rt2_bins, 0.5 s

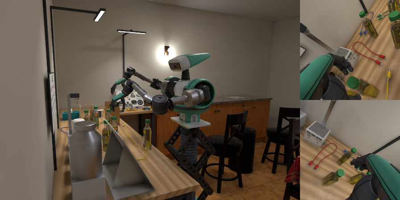R 439 -381 358, 1 0 -100, 100 -5 1, 96, tips 15 -12 123, 21 106 124, 4 106 125, -13 107 122, -28 104 102. L 495 -128 262, 1 -1 -100, -89 46 -2, 54, tips 15 -12 124, 24 -81 125, 6 -81 125, -10 -40 66, -21 -39 59. Base. Camera 741 1288 547, -32 -93 -15, -94 33 1

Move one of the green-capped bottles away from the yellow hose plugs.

0 128 128 128 128 128 128 0 128 128 128 128 128 128 128 128 128 128 128 128 128 128 128 143 130 128 130 132 121 111 128 128 128 128 128 128 128 128 128 128 128 128 128 128 128 128 128 128
